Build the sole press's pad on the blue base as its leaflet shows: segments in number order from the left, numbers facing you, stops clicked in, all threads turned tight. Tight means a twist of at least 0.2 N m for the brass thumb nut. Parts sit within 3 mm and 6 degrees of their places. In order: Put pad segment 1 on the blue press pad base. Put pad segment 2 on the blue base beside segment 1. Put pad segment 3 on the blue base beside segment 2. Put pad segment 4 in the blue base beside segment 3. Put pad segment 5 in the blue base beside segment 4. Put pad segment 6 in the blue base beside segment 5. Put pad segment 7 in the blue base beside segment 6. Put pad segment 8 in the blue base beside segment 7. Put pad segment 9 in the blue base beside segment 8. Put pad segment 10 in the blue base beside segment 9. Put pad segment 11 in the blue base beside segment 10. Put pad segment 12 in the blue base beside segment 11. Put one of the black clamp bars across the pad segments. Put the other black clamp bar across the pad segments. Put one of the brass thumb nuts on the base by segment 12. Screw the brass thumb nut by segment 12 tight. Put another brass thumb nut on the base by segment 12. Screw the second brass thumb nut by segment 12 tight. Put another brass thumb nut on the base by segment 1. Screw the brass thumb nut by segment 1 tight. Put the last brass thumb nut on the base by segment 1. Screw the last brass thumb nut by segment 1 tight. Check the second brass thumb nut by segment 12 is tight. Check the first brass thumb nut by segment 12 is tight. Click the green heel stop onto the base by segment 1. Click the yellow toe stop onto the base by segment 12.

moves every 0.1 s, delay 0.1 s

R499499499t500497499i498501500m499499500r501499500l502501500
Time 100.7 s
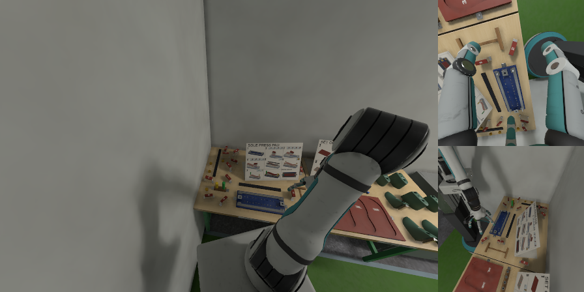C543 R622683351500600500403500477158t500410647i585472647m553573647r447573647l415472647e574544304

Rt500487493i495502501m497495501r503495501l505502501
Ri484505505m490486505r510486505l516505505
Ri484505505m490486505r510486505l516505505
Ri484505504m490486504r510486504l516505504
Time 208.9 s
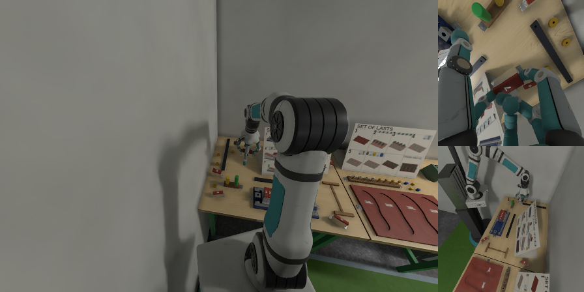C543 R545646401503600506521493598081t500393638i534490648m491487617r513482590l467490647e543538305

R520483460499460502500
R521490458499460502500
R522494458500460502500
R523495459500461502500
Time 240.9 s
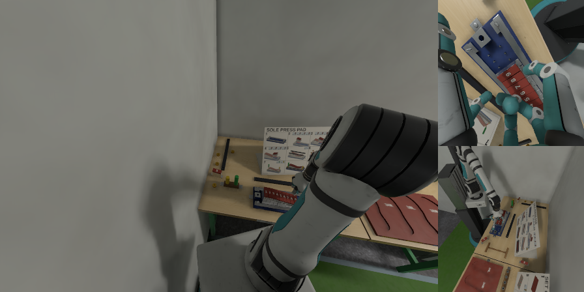C543 R600668344498600500401499516092t500375623i545485647m491487617r513482590l455486647e555534288

hold
R500499500
hold
hold
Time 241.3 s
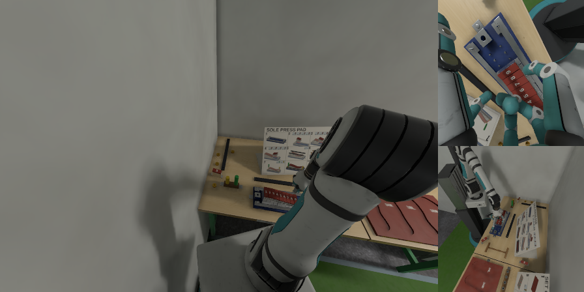C543 R600666344498600500401498516092t500375623i545485647m491487617r513482590l455486647e554534287

R500495500e501495500
R500487500e501487500
R500479499e500481499
R500475499e499479498
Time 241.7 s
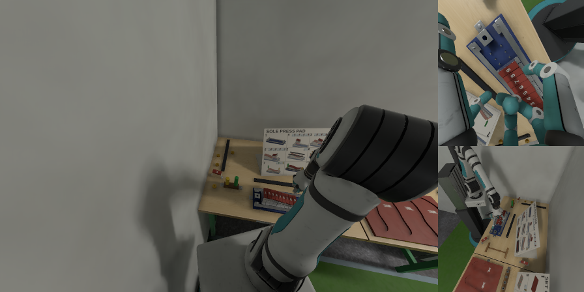C543 R600665344498600500401498516092t500375623i545485647m491487617r513482590l455486647e554535287

R500475499e499479498
R500478500e500479500
R500485500e503480504
R500493500e504489504
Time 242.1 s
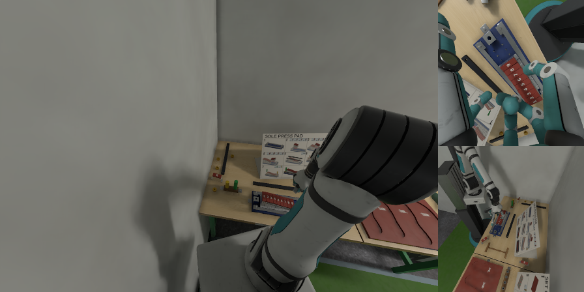C543 R600665345498600500401498516092t500375623i545485647m491487617r513482590l455486647e553535286

hold
hold
hold
hold
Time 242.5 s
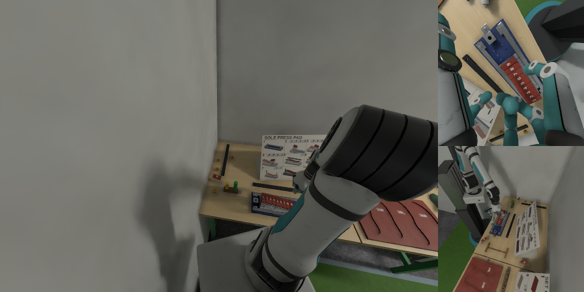C543 R600666344498600500401498516092t500375623i545485647m491487617r513482590l455486647e554534287

hold
B499496500
B496490500
B492483500
B490477500
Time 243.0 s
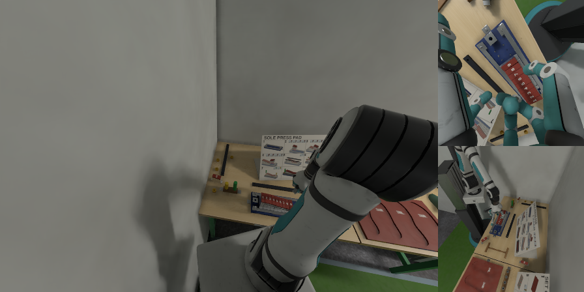C543 R601666344499600500401499516092t500376623i545486647m491487617r513482590l455486647e555534287

B487471500
B485465499
B483460499
B481455500
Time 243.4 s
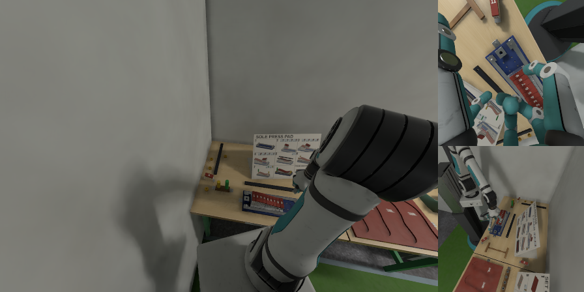C543 R600666344498600500401499516092t500376623i545486647m491487617r513482590l455486647e555534287

B479452500
B478449499
R501500499 B478448499
B478447500
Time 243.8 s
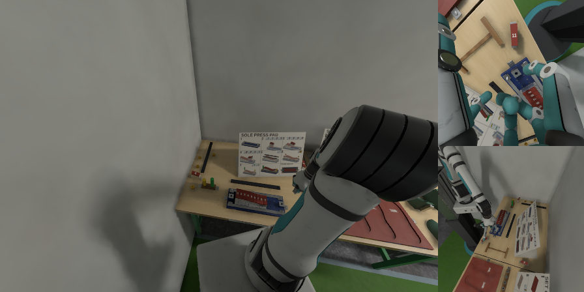C543 R600666344498600500401498516092t500376623i545485647m491487617r513482590l455486647e554534287

B477446500
B477447499
B478449499
B479452500
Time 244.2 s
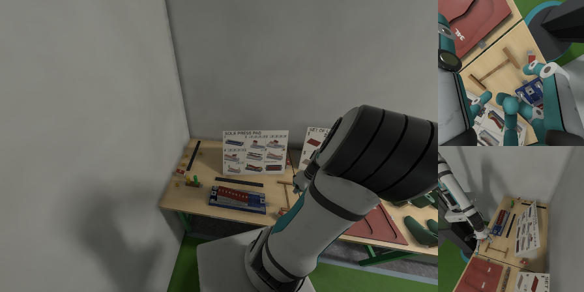C543 R600666344498600500401498516092t500376623i545485647m491487617r513482590l455486647e554534287

B481456500
B483460499
B485464499
B487470500
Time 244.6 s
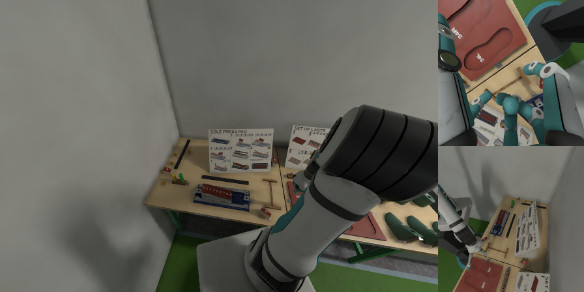C543 R600666344498600500401498516092t500376623i545485647m491487617r513482590l455486647e554534287

B490476500
B493483500
B495490500
hold
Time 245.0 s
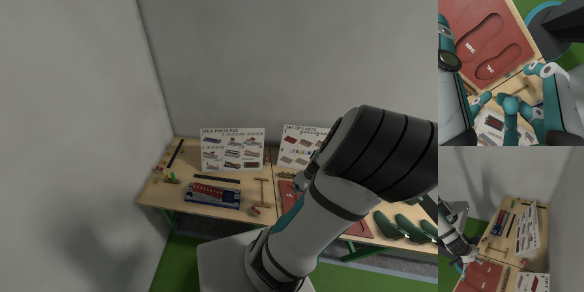C543 R600666344498600500401498516092t500375623i545485647m491487617r513482590l455486647e553534287

hold
hold
hold
hold
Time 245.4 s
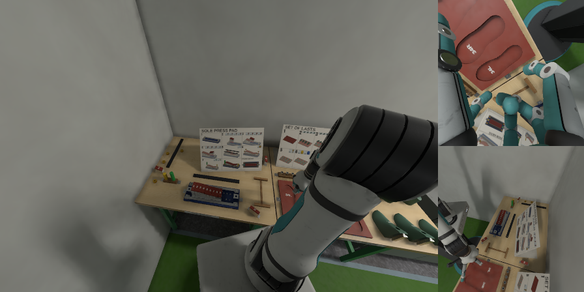C543 R600666344498600500401498516092t500376623i545485647m491487617r513482590l455486647e554534287

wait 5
R500500500
hold
hold
hold
R500496500e500496500
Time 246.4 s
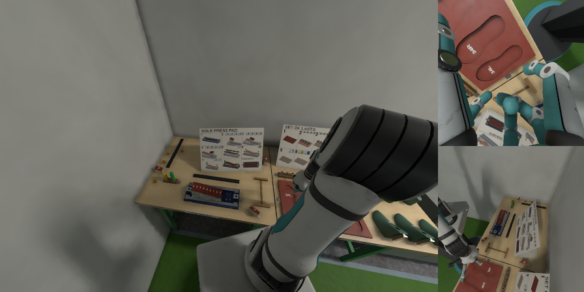C543 R600666344498600500401498516092t500376623i545485647m491487617r513482590l455486647e554534287

R500489500e500489500
R500482499e500482500
R500477499e499479499
R500474500e498478497
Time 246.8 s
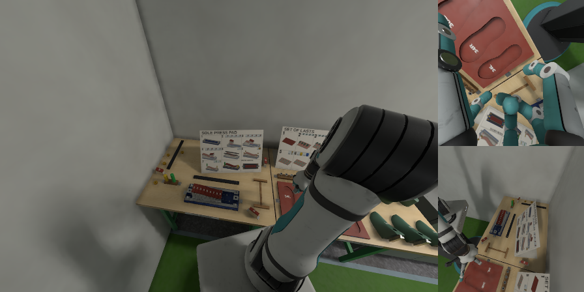C543 R600666344498600500401498516092t500376623i545485647m491487617r513482590l455486647e554535287

R500475500e498479498
R499478499e499479499
R500479499e500479500
R500480500e501479501
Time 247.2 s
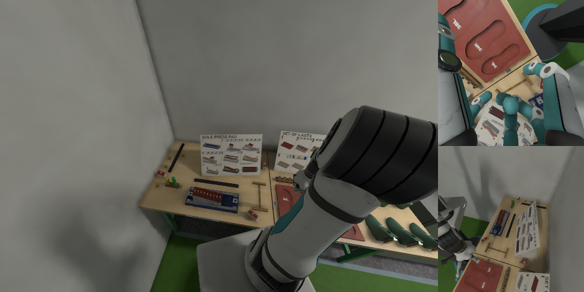C543 R600664344498600500401498516092t500376623i545485647m491487617r513482590l455486647e553535286

R500479500e500479500
R500479500e500480500
R500480499e500480500
R500482499e501480502
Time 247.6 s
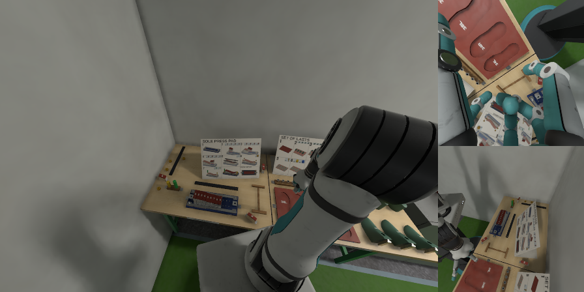C543 R600664345498600500401498516092t500376623i545485647m491487617r513482590l455486647e553535286

R500487500e503482504
R500494500e503490503
hold
hold
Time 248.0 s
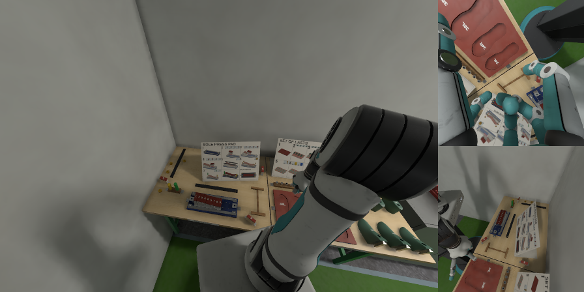C543 R600666344498600500401498516092t500375623i545485647m491487617r513482590l455486647e554534288

hold
hold
hold
B500493500
B499480500
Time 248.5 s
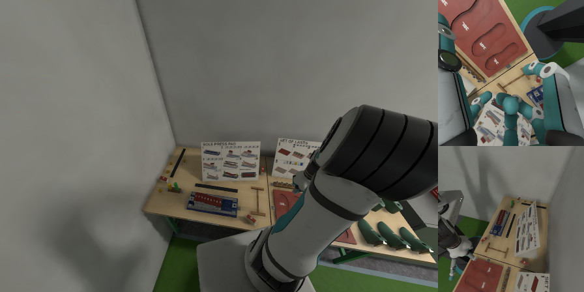C543 R600666344498600500401498516092t500376623i545485647m491487617r513482590l455486647e554534287

B498466500
B497456501
B497451501
B497451500
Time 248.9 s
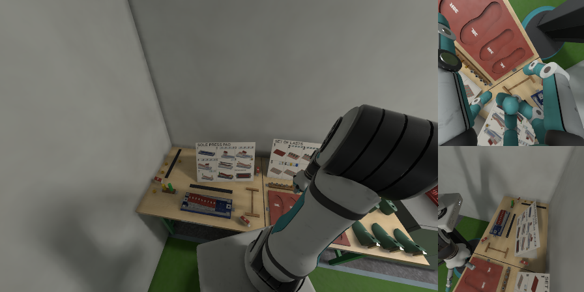C543 R601666345498600500401498516092t500376623i545485647m491487617r513482590l455486647e555534288

B498456500
B498467500
B499480500
hold
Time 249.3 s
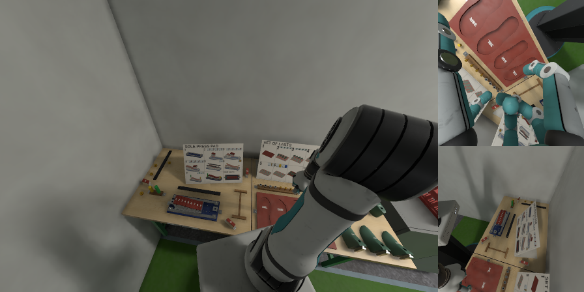C543 R599667344498600500401498516092t500375623i545485647m491487617r513482590l455486647e552534287

hold
hold
hold
hold
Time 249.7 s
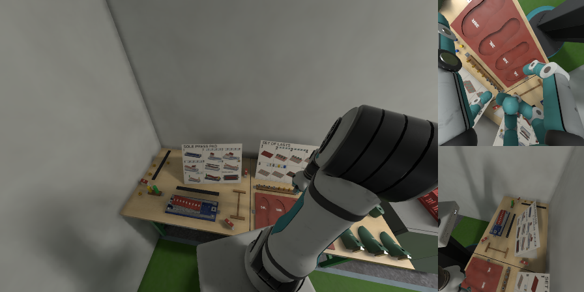C543 R600666344498600500401499516092t500376623i545485647m491487617r513482590l455486647e554534287

hold
hold
hold
R497492505500506500500
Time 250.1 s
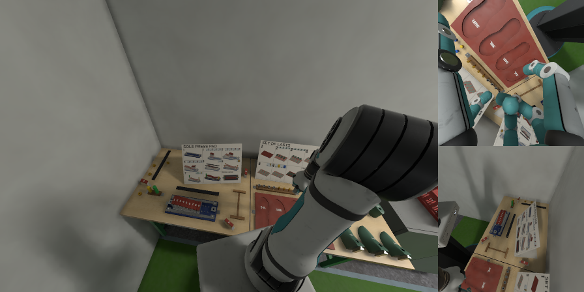C543 R600666344498600500401498516092t500376623i545485647m491487617r513482590l455486647e554534287

R493487513499513500500
R486492524498521500500
R481501534497529501500
R479508539497536501500
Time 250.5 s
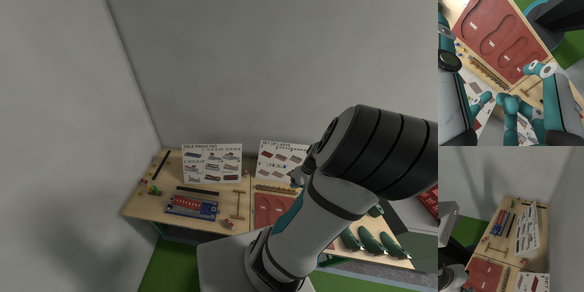C543 R597663351498600499406499535092t500375623i545485647m491487617r513482590l455486647e553534289

R480511539497540500500
R481512536497541500500
R481512533497542499500
R482511532496542499500
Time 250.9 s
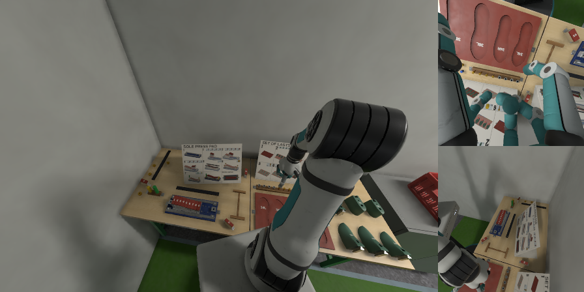C543 R588667367496600495441502581092t500375623i545485647m491487617r513482590l455486647e556538301

R483511532496542499500
R484511531496543498500
R484510530496543497500
R483510530496542497500
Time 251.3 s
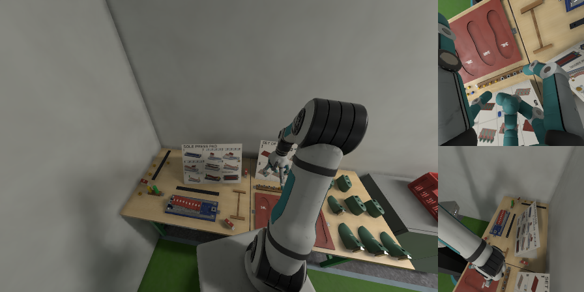C543 R580673381495599490502510600092t500375623i545485647m491487617r513482590l455486647e557544315

R483510530496542497500
R483511530495542496500
R483511531495542496500
R482511532495542496500
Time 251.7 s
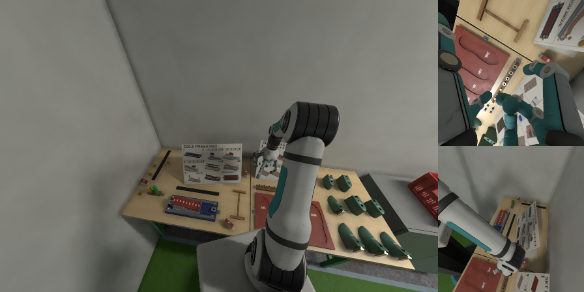C543 R572677395493599487562515577092t500375623i545485647m491487617r513482590l455486647e556552327

R482511533495542495500
R481514535495541494500
R480516536495538495500
R482519532496533495500
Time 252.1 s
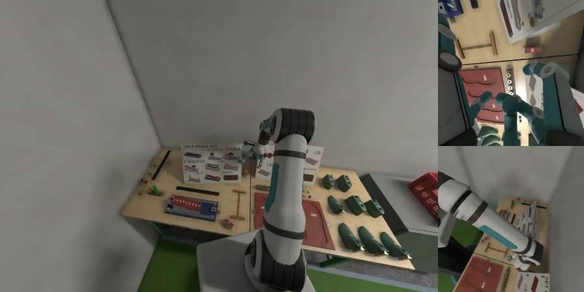C543 R564683410491598483596513524092t500375623i545485647m491487617r513482590l455486647e554563339

R486521525497526496500
R492519515498518497500
R497515507499511498500
R499507501
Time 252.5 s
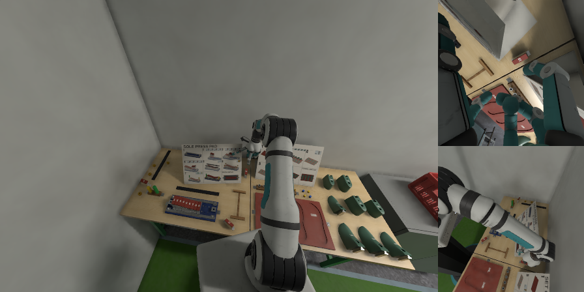C543 R558692421490598480598507483092t500375623i545485647m491487617r513482590l455486647e553576348

R500502499t500499499
hold
hold
Rt500503503
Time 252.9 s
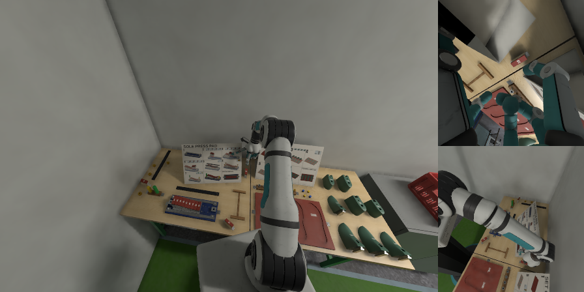C543 R557694422490598481598506479093t500374622i545485647m491487617r513482590l455486647e553578349

Rt500518516
Rt500517515
hold
hold
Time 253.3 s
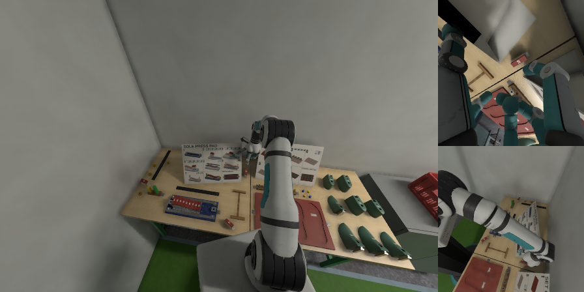C543 R557694422490598481598506479084t500388634i545485647m491487617r513482590l455486647e553578349

hold
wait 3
R502499500499501498500
R503498500499501496500
R503498500499500495500
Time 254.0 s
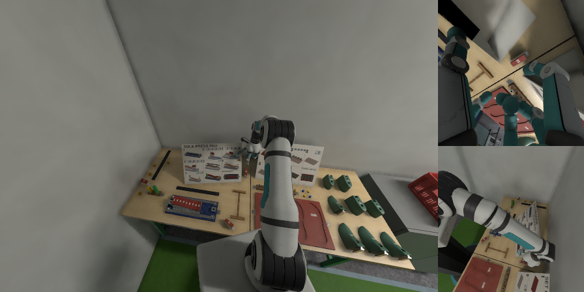C543 R558694422491598480598505479082t500390636i545485647m491487617r513482590l455486647e553578349

R502499500499500496500
hold
R501500499
R501499499500501499500
hold
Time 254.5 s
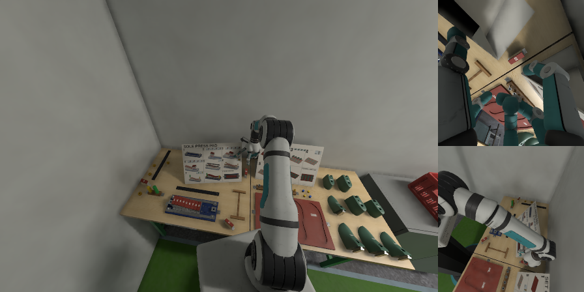C543 R559694423495598479598501480082t500390636i545485647m491487617r513482590l455486647e552578350

Rt500492494
Rt500490492
Rt500488489
Rt500496495
